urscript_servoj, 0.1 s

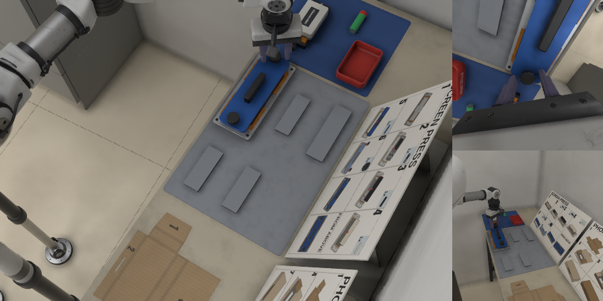R joints -24 93 98 65 84 84 80, 875 -96 55, -1 0 -100, -86 51 1, 46. Torso joints 625. Base. Camera 346 -746 1278, 21 38 -90, 81 -59 -6
servoj([-0.4149, 1.6161, 1.7153, 1.1408, 1.4624, 1.4646, 1.3949])
rq_move(149)
set_torso([0.625])
set_base([0.000, 0.000, 0.0000])

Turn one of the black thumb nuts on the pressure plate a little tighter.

servoj([-0.4154, 1.6129, 1.7179, 1.1421, 1.4661, 1.4585, 1.3922])
